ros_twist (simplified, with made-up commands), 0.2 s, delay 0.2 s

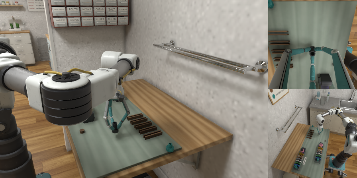R 446 -262 850, 0 0 -100, -87 50 0, 15, tips 0 -13 199, 10 7 199, -13 8 199. Base. Camera 185 -972 1332, 41 83 -38, 90 -44 0

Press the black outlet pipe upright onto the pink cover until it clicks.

twist: {linear: {x: -0.061, y: 0.210, z: 0.084}, angular: {x: 0.00, y: 0.00, z: 0.00}}
gripper: {position: 0.000}
thumb: {thumb_x: 0.000, thumb_y: 0.000, thumb_z: 0.000}
index: {index_x: 0.000, index_y: 0.000, index_z: 0.000}
middle: {middle_x: 0.000, middle_y: 0.000, middle_z: 0.000}
cmd_vel: {linear: {x: 0.000, y: 0.000}, angular: {z: 0.00}}
